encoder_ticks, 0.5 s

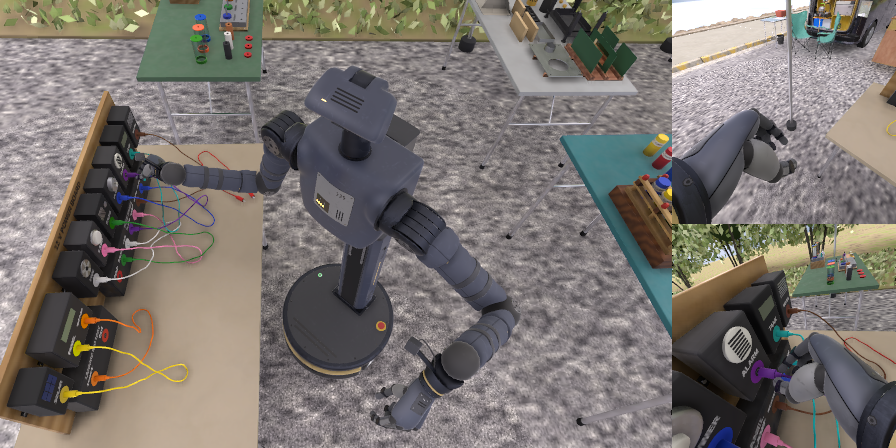R joints -5 19 39 110 -28 -80 114, 343 -678 979, 55 -53 -64, -69 -72 0, 2, tips 15 34 124, 16 59 125, 6 43 74, -10 40 65, -21 39 59. L joints -23 52 48 130 74 -77 43, 402 394 1115, 18 -49 -85, -94 -35 0, 14, tips 15 -26 125, 15 -67 125, 7 -43 74, -10 -40 66, -21 -39 60. Torso joints 782. Base. Camera 625 393 2057, -46 -34 -82, -66 75 6
1988,2260,2491,3297,1729,1142,3343,2,15,34,124,16,59,125,6,43,74,-10,40,65,-21,39,59,1781,2641,2593,3522,2895,1168,2532,14,15,-26,125,15,-67,125,7,-43,74,-10,-40,66,-21,-39,60,782,0,0,2048

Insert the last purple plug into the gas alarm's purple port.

1997,2265,2488,3289,1728,1142,3341,0,16,39,123,17,54,124,6,43,74,-10,40,66,-21,39,60,1782,2642,2592,3522,2895,1168,2533,13,15,-26,125,15,-67,125,6,-43,75,-10,-40,66,-21,-39,59,782,0,0,2048
